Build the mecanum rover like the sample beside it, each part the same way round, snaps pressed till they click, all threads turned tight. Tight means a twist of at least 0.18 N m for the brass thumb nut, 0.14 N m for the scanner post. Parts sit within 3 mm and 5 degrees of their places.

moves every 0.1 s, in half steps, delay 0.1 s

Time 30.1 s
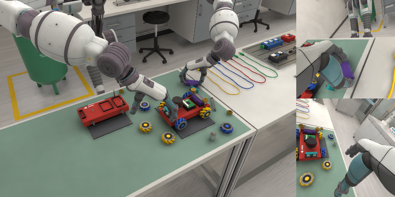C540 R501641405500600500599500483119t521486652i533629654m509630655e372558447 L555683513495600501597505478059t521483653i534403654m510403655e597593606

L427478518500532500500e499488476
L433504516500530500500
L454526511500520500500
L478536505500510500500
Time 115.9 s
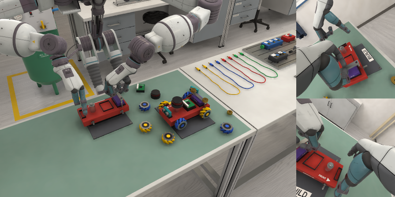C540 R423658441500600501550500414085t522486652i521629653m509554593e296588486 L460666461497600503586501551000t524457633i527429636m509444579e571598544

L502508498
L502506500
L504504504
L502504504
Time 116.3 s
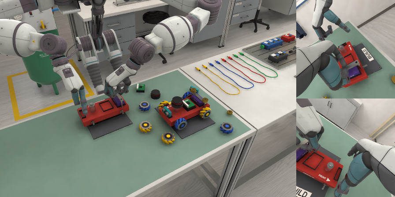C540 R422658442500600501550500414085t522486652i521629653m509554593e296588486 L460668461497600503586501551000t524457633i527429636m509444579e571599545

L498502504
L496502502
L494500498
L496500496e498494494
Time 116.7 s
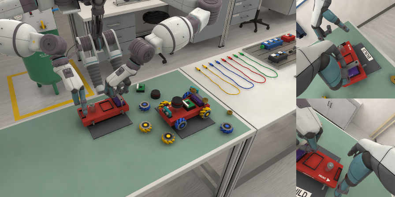C540 R423658441500600501550500414085t522486652i521629653m509554593e296588486 L460668462497600503586501551000t524457633i527428636m509444579e571599544

L500500496
L502500496
L504500498
L502502500
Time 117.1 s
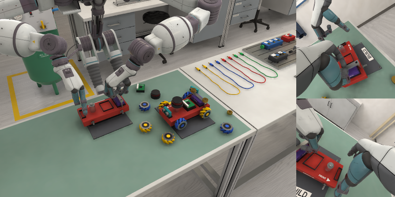C540 R423658441500600501550500414085t522486652i521629653m509554593e296589486 L460668461497600503586501551000t524457633i527429636m509444579e571598544

L500502502
hold
hold
hold
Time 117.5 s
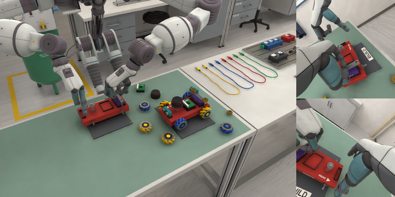C540 R423658441500600501550500414085t522486652i521629653m509554593e296589486 L460669461497600503586501551000t524457633i527429636m509444579e571599544

hold
hold
hold
L500500502
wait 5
L500506500
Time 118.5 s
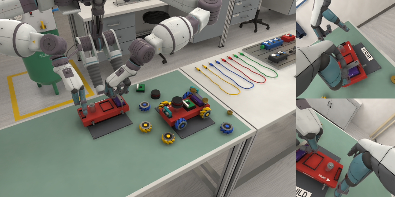C540 R423658441500600501550500414085t522486652i521629653m509554593e296589486 L460669462497600503586501551000t524457633i527429636m509444579e571599544

L500514500
L500518500
L500516500
L500512500
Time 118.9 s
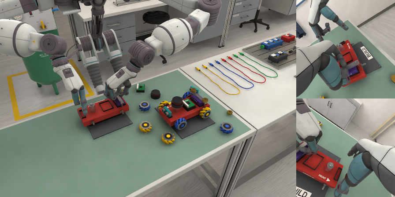C540 R423658441500600501550500414085t522486652i521629653m509554593e296589486 L460672462497600503586501551000t524457633i527429636m509444579e571601544

L500508500
hold
hold
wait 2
L500504500
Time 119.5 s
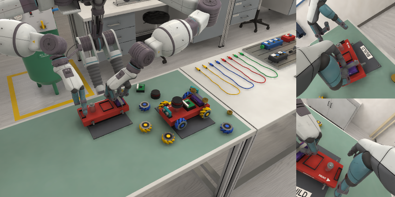C540 R423658441500600501550500414085t522486652i521629653m509554593e296589486 L460672462497600503586501551002t524458634i527428636m509444579e571601544

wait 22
L500502500t502494498i501506497
Lt499500500i500501500
L500500500t500501500i500499500
Lt500501500
L500498500t500501500i500499500
L500490500t500501500i500498500
L500452500t500505500i499494500m500500501e504470498
L500418500t500508500i499491499m500501506e508452498
L500434500t500506500m500500507e506464500
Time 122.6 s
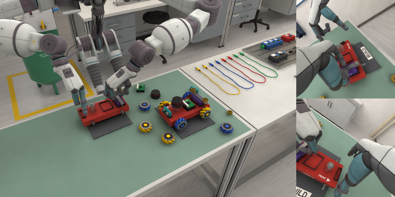C540 R423658441500600501550500414085t522486652i521629653m509554593e296588486 L460665461497600503586501551006t524461634i527424636m509445579e572595544

Lt500503500m500500507e502488500
L500500498m500500507
Lm500501506
Lm500501505
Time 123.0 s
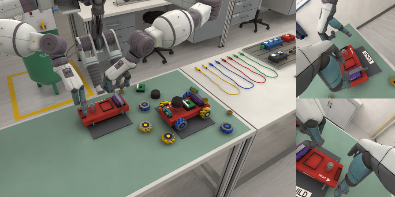C540 R423658441500600501550500414085t522486652i521629653m509554593e296588486 L460660462497600503586501551013t524466633i526418635m509445589e572594544

hold
hold
Li499499502
Lt501505507i499492510m499499510
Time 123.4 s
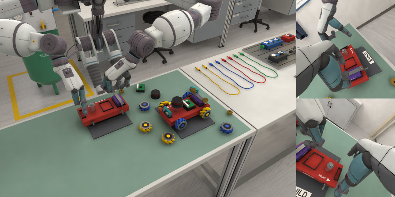C540 R423658441500600501550500414085t522486652i521629653m509554593e296588486 L460660462497600503586501551013t524466633i526418635m509446592e572594544

Lt500521518i501475519m498491533
Lt502538519i503461517m499460556
Lt500540511i508463507m501431550
Lt498527502m502440528
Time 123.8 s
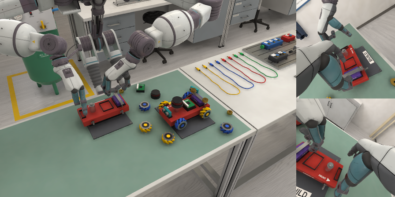C540 R423658441500600501550500414085t522486652i521629653m509554593e296588486 L460660461497600503586501551067t525493653i527384656m506427639e572594544

Lt496512499i505491498m502458506
Lt497505499m501483500
Li501499500
hold
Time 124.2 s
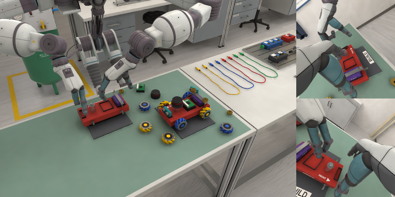C540 R423658441500600501550500414085t522486652i521629653m509554593e296588486 L460660461497600503586501551119t522513652i533369653m509371655e572594544

hold
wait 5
R459500477 L500466506500496500500t500498501i500505501m500502500
R423500456 L499432518500490500500t500495501i500509501m500506500
R437498466 L498424552498474500500t500492501i500511501m500509500e531468537
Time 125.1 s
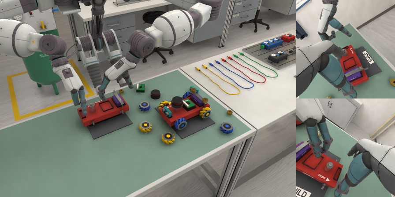C540 R417659438500600501550501414085t522486652i521629653m509554593e291585492 L460655462497600503585501553119t521513652i533373654m509371655e573590545

R474498491 L495442588496456500500t500489501i500510500m500510500e542500559
L501468608496444500500t500489501i500510500m500511500e540542567
L502494612496440500500t500492500i500510500m500511500e526558557
L499530604496444500500i500511500m500511500
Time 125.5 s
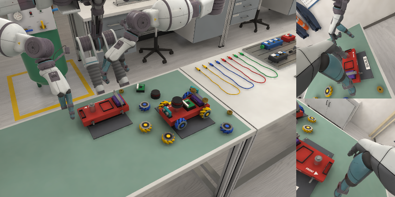C540 R412658435501600501550500414085t522486652i521629653m509554593e289583494 L460645481496600499563503578094t522500656i533387655m509384655e581596558

R500502498 L495558592496450498500t500499498i500511500m500511500
L494590564498466498500t500496500i500504500m500511500e491580520
L497608534500482498500t500492500i500504500m500505500e487580520
L500608514502492498500t500489500i500503500m500505500e487572520
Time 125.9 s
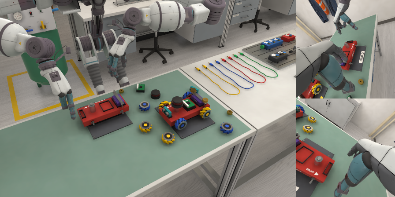C540 R412658435501600501550500414085t522486652i521629653m509554593e290584494 L459659497497600495536506593078t522496654i533397655m509397655e580612564

L500592506t500490500e489556520
L500556502t500499500
L500520500t500494500i500505500m500505499
Lt500499500i500501500m500501500
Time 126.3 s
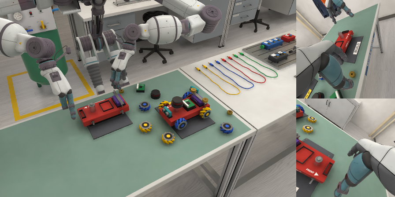C540 R412658435500600501550500414085t522486652i521629653m509554593e290583494 L460675498498600496533505594066t522487654i533400655m509400655e579620567

Li500501500m500501500
Lt500499500i500498500m500498501
R500500500 Lm500498500
Lm500499500
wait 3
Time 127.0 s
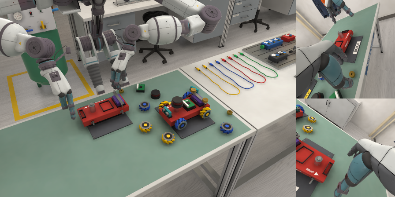C540 R412658435500600501550500414085t522486652i521629653m509554593e290583494 L460675498498600496534505594062t522484654i533401655m509401655e579620567

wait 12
L500520500t500497500i500502500m500503500
L500540500t500495500i500505500m500505500
L500548502m500505500
L500544500t500495500i500505500m500505500e496522510
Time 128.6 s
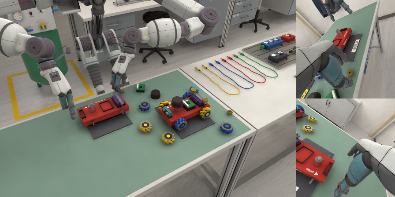C540 R412658435500600501550500414085t522486652i521629653m509554593e290583494 L460681498498600496534505594055t522480654i533405655m509405655e578624569

L500536500t499496500i500506500m500505500e496516508
L498526500t499496500i500506500m500505500e498512506
L500514500t500496500i500506500m500505500
Lt500495500i500506500m500505500
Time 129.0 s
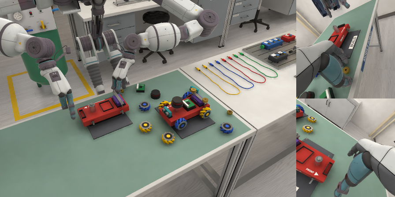C540 R412658435500600501550500414085t522486652i521629653m509554593e290583494 L459687498498600496534505594045t521477653i533412655m509411655e577626570

Li500506500m500505500
Lt500494500i500506500m500505500
Li500506500m500505500
Lt501493500i500506500m500505500
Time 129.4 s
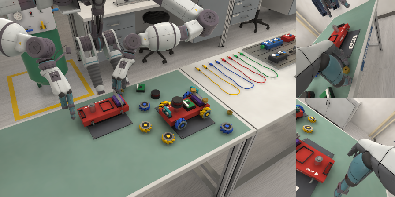C540 R412658435500600501550500414085t522486652i521629653m509554593e290583494 L459687499498600497534504594037t521475654i533419655m509417655e577626569

Lt501492500i500506500m500505500
Lt501491500i500506500m500505500
Lt501490499i500507500m500505500
Lt501488499i500507500m500505500
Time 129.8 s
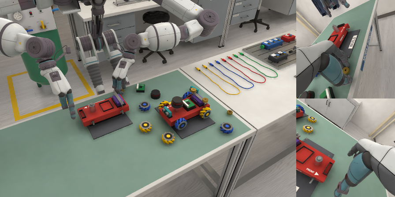C540 R412658435500600501550500414085t522486652i521629653m509554593e290583494 L459686499498600497534504594029t521474655i533426655m509423655e577626569

Lt501488499i500507500m500505500
Lt501488499i500501499m500506500
Lt500488499m500506500
Lt500492498i500501499m500501499
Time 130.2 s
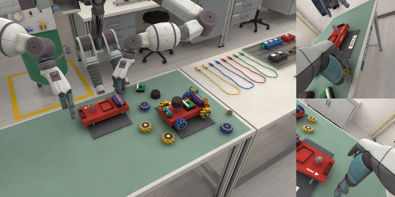C540 R412658435500600501550500414085t522486652i521629653m509554593e290583494 L459686499498600497534504594020t521470655i533430654m509428655e577626569

Lt501486497i500506499m500502498
Lt502480495i499509498m500505497
Lt502476494i498509497m499508496
hold
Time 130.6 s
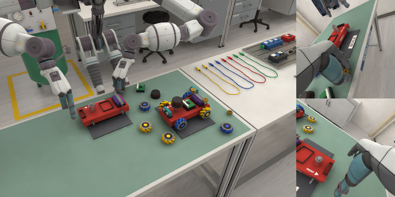C540 R412658435500600501550500414085t522486652i521629653m509554593e290583494 L459687499498600497534504594016t521468654i534434654m509428654e577626569

Ri502500500m500500503
Ri505501500m499504521
Ri509501501m498524547
Ri508501501m499553556
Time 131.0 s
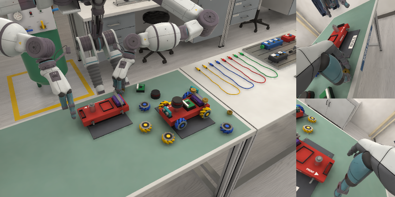C540 R412658435500600501550500414087t522486652i526630653m508557615e290583494 L459687499498600497534504594016t521467654i533434654m508429654e577626570

Ri507500501m501565541
hold
Rm502530501
hold
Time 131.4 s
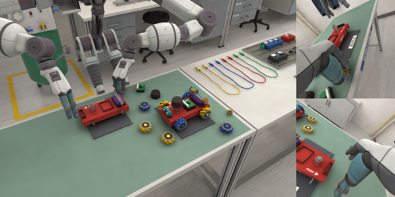C540 R412658435500600501550500414119t522486652i533630654m509622656e290583494 L459687499498600497534504594016t521467654i533434654m508429654e577626570

R502502500500498500500t500501501i501497501m501502499 L500504496
R531500517500478500500t500504501i501493501m500494500 L502478496
R569498540500454500500t500508502i500490501m500489500 L502442494
R588500551500442500500t500511502i500490500m500489500 L503412482498494500500t502481495m500508497e507454470
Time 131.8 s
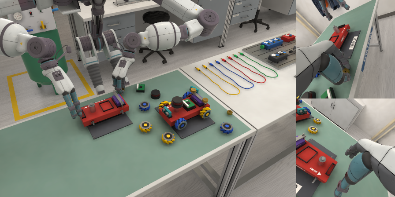C540 R419658439500600500564500423112t522489653i534622655m509622655e292585491 L460681498498600496533505594015t521466654i533433654m508428654e578624569

R590508553500442500500t500511501i500490500m500489500 L503398468500486500500t501484496i499507498m500507497e500444452
R565540538500456500500t500509500i500490500m500489500 L506398448500480500500t501482496i499508498m500508497e490444444
R533576521502476498500i500489500m500489500 L506404432500474500500t501481495i498509497e482452437
R512568508502490498500t499503498i500490500m500489500 L509430412502466500500t502480494m500509496e470466433
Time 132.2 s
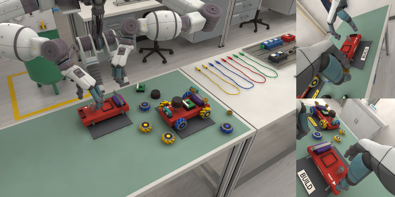C540 R433666448499600500585501447086t522502654i534609655m509608655e299592483 L461660488498600495520505598015t521466654i534433655m509427655e576613558

R502528502t499505499i500490500m500489500 L509456396502460500500t502480495e458480429
Rt500508500i500490500m500489500 L512480388500458498500e450494428
Rt500510500i500489500m500488500 L514500386500456498500e444506432
Rt500511500i500488500m500489500 L511520400500462498500e448514444
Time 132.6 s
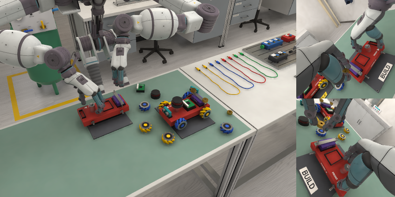C540 R433670448500600500586500448066t521509653i534597655m509594655e300594483 L463654465499600497489503599015t520466654i534433655m509427655e566611543

Rt500511500i500494500m500495500 L509532420498470498500e457518461
R500502500t500511500i500495500m500496500 L505530454498482498500e475518479
Rt500511500i500497500 L503512484498492500500e490508492
Rt500502500i500498500 Lt503482496
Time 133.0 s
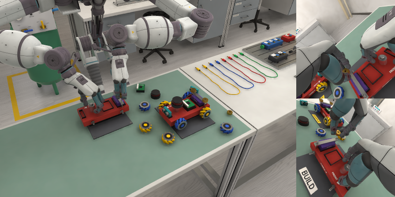C540 R433670448500600500586500448045t521522653i534589655m509587655e300594483 L464659454500600497474503597015t520466654i534433655m509427655e560613537

Rt501509499i500493499m500495499 Lt502486497i499507498m499508497
Rt500501500i500499500m500500499
Rt500505500m500501500
Li498507497
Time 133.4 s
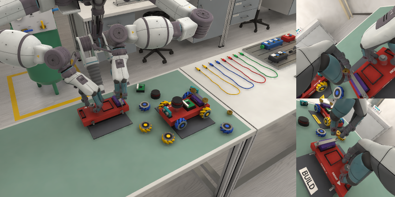C540 R433670448500600500586500448038t522527653i534586655m509586654e300594483 L465659454500600497474503597015t521466654i534434655m509427655e560613537

Ri500501500 L500502500
hold
hold
hold
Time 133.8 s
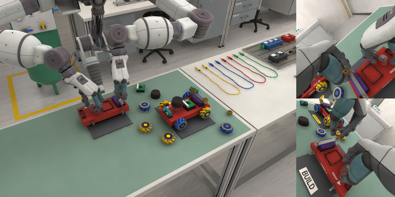C540 R433670448500600500586500448037t522529653i534587655m509587655e300594483 L465659454500600497474503597015t521466654i534434655m509427655e560613537

L498504492
L498508486
L498510490502500498500
L500510496
L500512500t503485497
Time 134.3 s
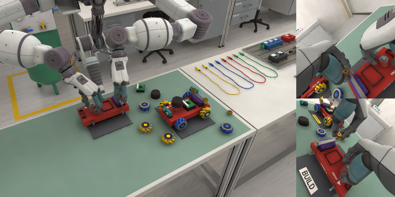C540 R433670448500600500586500448037t522529653i534587655m509587655e300594483 L464660452501600498474503597015t521466654i534434655m509427655e559614536

L500514502
hold
L500504500
hold
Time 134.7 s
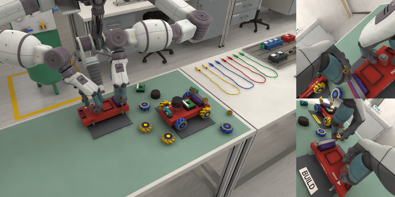C540 R433670448500600500586500448037t522529653i534587655m509587655e300594483 L464662452501600497474503597015t522466654i534433655m509428655e559615537

hold
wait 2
L500498500
L500498502
L500498502
